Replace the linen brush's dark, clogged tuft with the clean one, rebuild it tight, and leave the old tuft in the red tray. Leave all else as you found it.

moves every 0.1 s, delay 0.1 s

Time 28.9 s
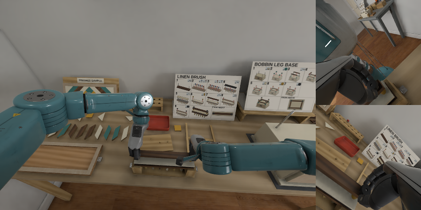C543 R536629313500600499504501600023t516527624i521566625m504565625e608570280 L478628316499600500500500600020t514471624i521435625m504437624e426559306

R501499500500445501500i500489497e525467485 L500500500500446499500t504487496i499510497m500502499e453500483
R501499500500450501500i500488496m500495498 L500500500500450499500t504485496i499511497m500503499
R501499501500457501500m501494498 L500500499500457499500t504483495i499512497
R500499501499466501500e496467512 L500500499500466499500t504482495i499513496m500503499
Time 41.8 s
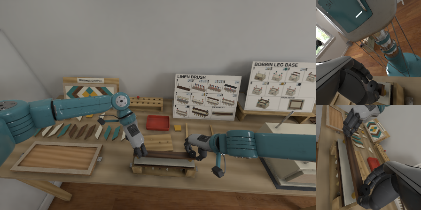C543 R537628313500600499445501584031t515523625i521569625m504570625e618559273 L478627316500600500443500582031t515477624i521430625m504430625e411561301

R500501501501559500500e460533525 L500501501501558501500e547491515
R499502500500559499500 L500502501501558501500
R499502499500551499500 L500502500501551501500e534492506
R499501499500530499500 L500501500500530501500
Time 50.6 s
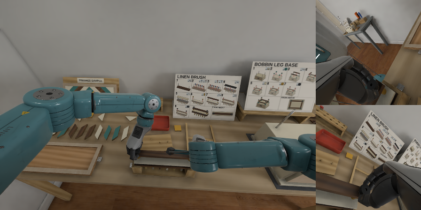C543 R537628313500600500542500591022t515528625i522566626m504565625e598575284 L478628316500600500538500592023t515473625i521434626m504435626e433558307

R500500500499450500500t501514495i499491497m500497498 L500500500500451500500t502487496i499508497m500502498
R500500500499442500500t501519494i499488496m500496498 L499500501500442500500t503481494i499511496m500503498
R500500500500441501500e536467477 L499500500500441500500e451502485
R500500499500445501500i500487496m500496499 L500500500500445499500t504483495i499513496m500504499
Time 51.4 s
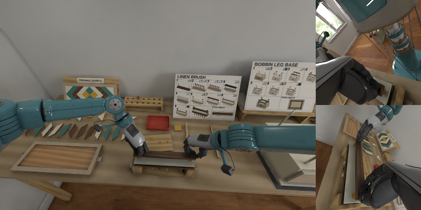C543 R537628313500600500417501556019t514530624i522566625m504563624e618551275 L478628316500600500415500553019t514471624i521435625m504438624e403559298

R500500500500475500500 L500500499500475500500
R500500501500475499500e492494509 L500500500500475500500
R500500501500472499500 L500500500500471500500
R500500500500467500500 L500500500500467500500e487488492
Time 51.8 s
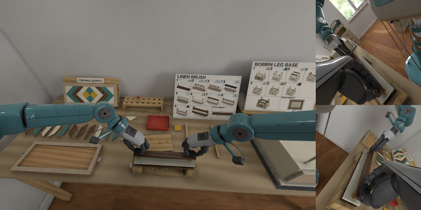C543 R537628314501600500402501521019t514530624i522566625m504563624e615543280 L478628316499600500402499517019t514471624i521435625m504438624e396557293

R500500499500464501500 L500500499500465500500e487496490
R500500499499462501500 L501501499500464499500e487516485
R500500499500460500500 L501501499500461499500t505482495e489532481
R500500499500459500500 L501500500500459500500
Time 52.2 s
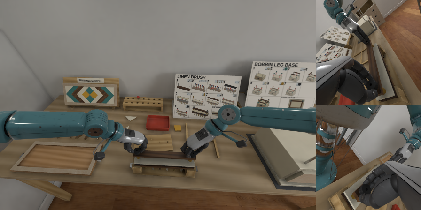C543 R537628313500600500405500469019t514530624i522566625m504563625e611550283 L478628316500600500406500467019t513471624i521436625m504438624e390557288

R500500500500455500500 L501500500500454500500
R500500500500449500500t504517494 L501500501501448500500
R500500500500444499500e456502524 L502500501501443499500
R501500499501442499500 L502500501501440499500
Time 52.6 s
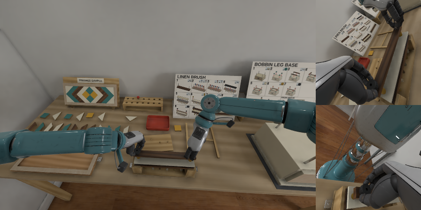C543 R537628313499600500447499415019t514530624i522565625m504563625e598555292 L477628316500600499449499414019t514471624i520436625m504438624e391570284

R501500499501441499500e457495518 L502500501501440500500
R501501500500441499500 L502500500500440501500e557532513
R501500500500453499500 L502499500500453501500e547516513
R502499500501476499500 L502498500500476501500t507481494
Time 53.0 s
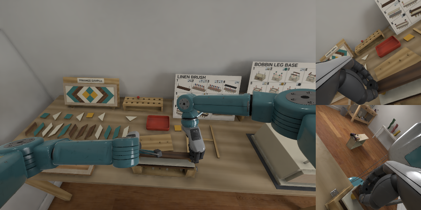C543 R536628313499600499528499404019t514529624i522565625m504563624e580553300 L478628316501600500531499405019t514471624i520436625m504438624e410585289

R502498500 L502497500e509496507
R501497500 L502497500500499501500e503493507
R501496500 L502496501e502493507
R501496500 L502495501e501493506
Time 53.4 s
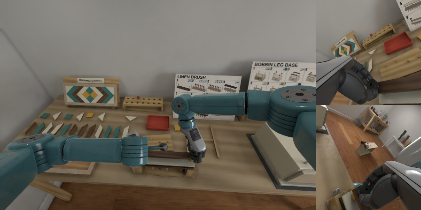C543 R537627313500600500540500408019t515529624i522565625m504563624e577552300 L478627316500600500543500410019t516471624i520435625m504438624e416585291

R501497500 L502495501e501494505
L501497501t504482495e501496503
hold
L501500500
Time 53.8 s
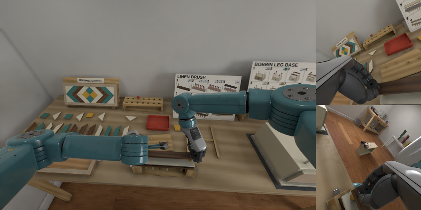C543 R536626313500600500540500408019t514529624i522565625m504563624e577551300 L478626316500600500543500410019t516471624i520435625m504439624e416583293

hold
R503498500 L499498501
R506494500500501500500t504518495m500496498 L496494501500501500500
R513492500500503500500 L488492502500503500500
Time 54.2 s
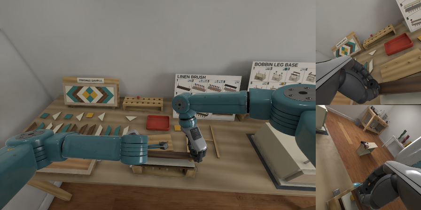C543 R537625313500600500539500408019t514530624i522565625m504563624e578551300 L477625316501600501543500410019t517471624i520435625m504438624e416582293

R522494501500506500500 L476494503499506501500t501483495
R535497501499509500500 L461497506499509501500
R547499501499512500500e538495485 L449499508500512500500e440474474
R549511500500514500500e535500484 L447509508500514500500
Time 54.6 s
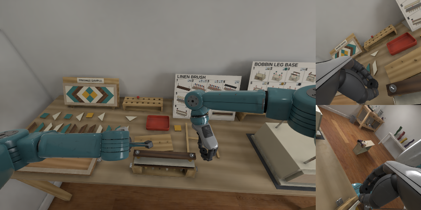C543 R549623314500600500529500404019t515530624i522565625m504562624e587549298 L465623318500600500533500406019t517470624i520434625m504438624e404578290

R539529500500515500500e524512486 L454525506500516500500
R525545500500514499500e509524492 L469541504500516500500
R511554501500513499500e497531496 L485553503500515500500
R503557501500511500500e488533499 L496559502500513500500
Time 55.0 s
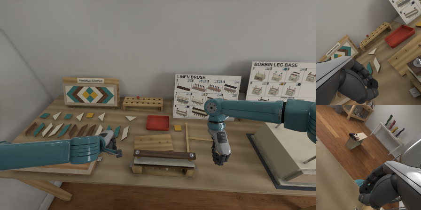C543 R563637314500600500509500400019t516530624i522565625m504562624e597554292 L448635321500600500511500401019t516470624i520434625m504438624e383570275

R500556500500509500500e483534499 L500560500500511500500
R500549499501507500500e483530498 L501553499500508500500
R499537500501504500500 L502542499500505500500
R500525500 L502529500
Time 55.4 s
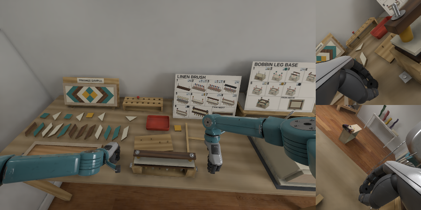C543 R564659314500600499496499400019t516530624i522565625m504562624e590568292 L448658320500600500496500400019t516470624i520434625m504438624e385577272

R500516500 L501517500
R500508500 L500508500t500483495i500514496
hold
L500501500
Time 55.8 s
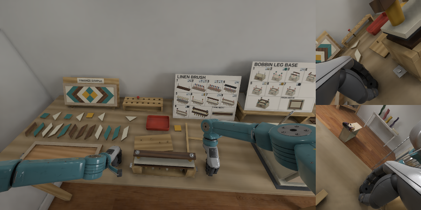C543 R563665314500600500496500400019t516530624i522565625m504562624e586574291 L448665320500600500495500400019t516470624i521434625m504438624e387581272

hold
hold
R500501500500501500500t501509498i499493499m500498500 Lt501492498i500507498m500501499
Rt501500500i500499500m500499500 Lt501500500i500500501m500501500
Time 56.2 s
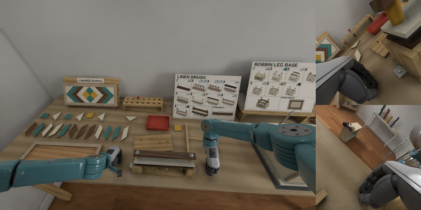C543 R563665314500600500496500400019t516530624i522565625m504562624e586574291 L448665321500600500495500400019t514470624i521435625m504438624e387581272

Rt500499500i500501500m500501500 Lt500501500i500499500m500499500
Rt500499500i500502500m500502500 Lt500501500i500499500m500498500
Rt500498500i500502500m500503500 Lt500502500i500498499m500497500
Rt500497500i500503500m500503500 Lt500502500i500497500m500497500
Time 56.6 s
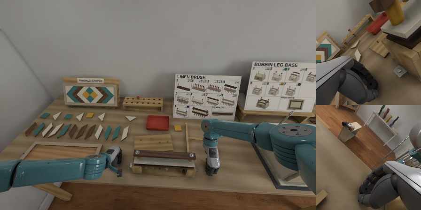C543 R563665314500600500495500400023t516528624i522567625m504564624e587574291 L448665320500600500495500400023t515472624i521433626m504436624e387581272

Rt500493500i500506500m500506500 Lt500506500i500494500m500494501
Rt500493500i499507500m500506501 Li500497500
Rt499493500i499507500 Lm500496501
Rt499495500 Lt501501500m500498500
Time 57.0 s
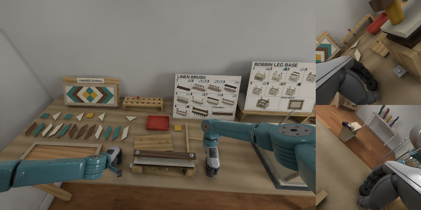C543 R563665314500600500495500400034t516522624i521572625m504570625e587574291 L448665320500600500495500400033t514478624i521428626m504430625e387581272

R500497500 L500497500
R500491500 L500491500
R500484500t500501500 L500484501
R500478500t501508499i500496499m500498499 L500478500
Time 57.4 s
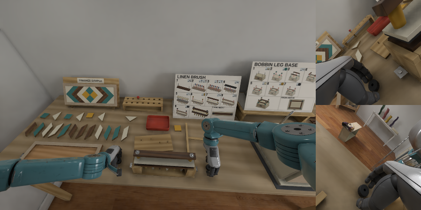C543 R563663314500600500495500400040t515518624i521576625m504571625e588573291 L448663320500600500495500400035t515478624i521428626m504428625e387581272

R500476500t500503500i500498500m500501500 L500476500
R500478500t500502500m501500500 L500478500
R500484500t500508499i500495500m500498500e506488502 L500484500
Rt500499500i501500500m500501500 L500492500
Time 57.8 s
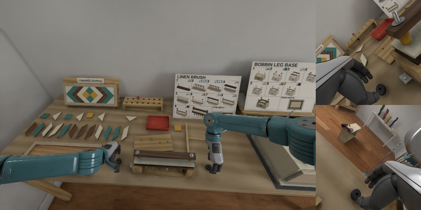C543 R563653314500600500495500400034t515523624i521574625m504571625e593567291 L448653321500600500495500400035t515478624i521428626m504428625e384577272

Ri500499500
hold
hold
Lt500501500i500498500
Lt500508502i499490502m500508496
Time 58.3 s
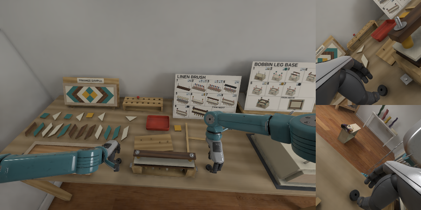C543 R563652314500600500495500400035t515522624i521572625m504572625e593565292 L448652320500600500495500400035t515478624i521428626m504428625e383576272

Lt500520501i497478501m501524477
Lt500528499i495474499m502525462
Lt500525497i495478496m502515462
Lm501505477
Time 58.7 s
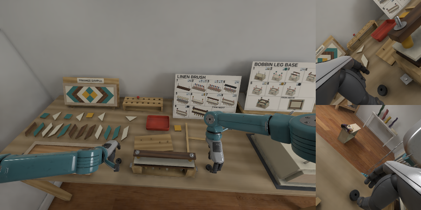C543 R563652314500600500495500400035t515522624i521572625m504572625e593565292 L448652320500600500495500400058t515501625i517402626m505454593e383576272

Lm500502490
Lm500501494
Lt500501500
hold
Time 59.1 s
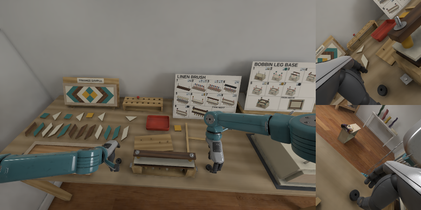C543 R563652314500600500495500400035t515522624i521572625m504572625e593565292 L448652320500600500495500400069t515512623i515399625m506457576e383576272

Lm500500499
R500498500t500496500i500504500m500503500 L500499500t500493501i500502500
R500489500t500491500i500509500m500509500 L500496500t500488501i500507500
R500477500t500486500i500514500m500514500 L500492500t500488501i500510500
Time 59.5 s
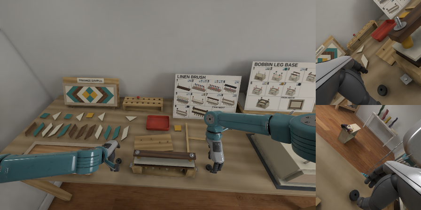C543 R563651314500600500495500400039t515520624i521574625m504574625e593565292 L448652320500600500495500400064t515508624i515402626m506457575e383576272

R500462500t500485500i500514500m500515500 L500487500500500499500t500497501i500499500
R498450500e515471499 L502483500500500496500t500491501i500505501m500500498e493489499
R489447500e508470501 L507480498500500489500t500496500i500501499m500500499e490486495
R477453500e498476505 L511482497499500482500t500499499m500500501
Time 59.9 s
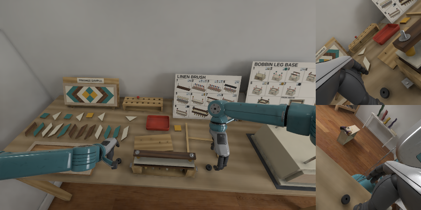C543 R561631314500600500495500400071t515504624i521589625m504590625e599553291 L450645320507600500495500400048t515496625i515409628m506457573e380571271

R460472501i500501500e481489512 L514489496499500477500i500497499m500500501
R447490501e468500517 L518496495499500474500t500491500i500502501m500500499
R440498501e460505518 L521501495499500474500t500499500i500501499m500499500
R439500500e457506516 L524504495498501477500i500499499m500500501
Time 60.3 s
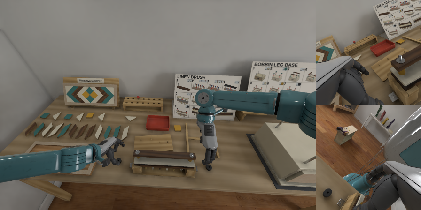C543 R545624314500600500495500400072t515503624i521590625m504590625e592550295 L457641318538593499496500400045t515493625i515409627m506457574e377570266

R440500500e455506513 L524504496499501483500i500498499m500500501
R440502500e451507510 L522504497500500490500i500501500
R442508500e450511506 L518504498500499495500
R449517500e451515502 L514503499
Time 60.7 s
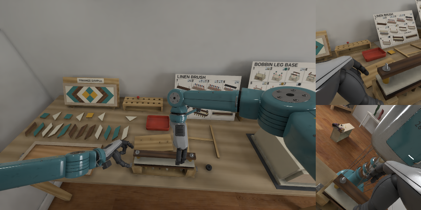C543 R516625314501600499495499400072t515503624i521590625m504590625e567554302 L469643317557582497495500400048t515496624i515409626m506456575e380576264

R467531500 L511503499500500499500
R486540500 L509502499
R498535500 L508502500
R501524500e494519494 L508501500
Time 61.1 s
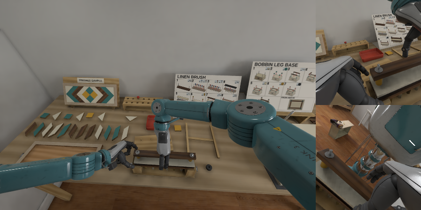C543 R507637314500600499495499400072t515503624i521590625m504591625e556562300 L472644316557582497495500400048t515496624i515410626m506456575e381579265

R500518501e496516494 L508501499
R500515500e496513495 L507502499
R500508500e498507497 L504501500
hold
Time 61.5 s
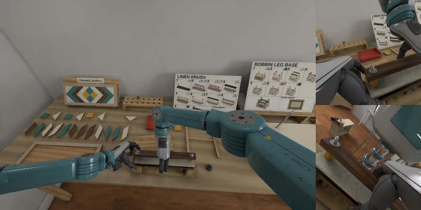C543 R507645314500600500495500400072t515503624i521590625m504591625e553569298 L475644316557582497495500400048t515496624i515410626m506456575e383581266

hold
R500501500
hold
R500500500t500505500i500497500m500497500 Lt500498500i500501500
Rt500511500i500491500m500491500 Lt500492500i500506500
